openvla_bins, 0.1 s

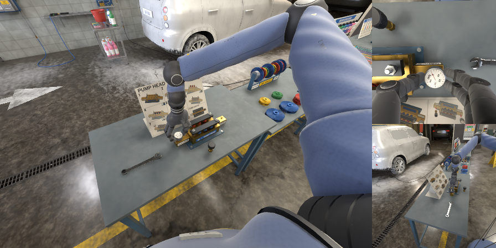R -40 59 789, 0 69 73, -90 32 -31, 40, tips 0 -31 176, 15 31 178, -15 31 178. Base. Head -15 46. Camera 695, 0 -69 -73

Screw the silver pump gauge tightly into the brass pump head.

128 128 128 128 153 154 41 128 128 128 128 128 128 128 128 128 128 128 128 128 128
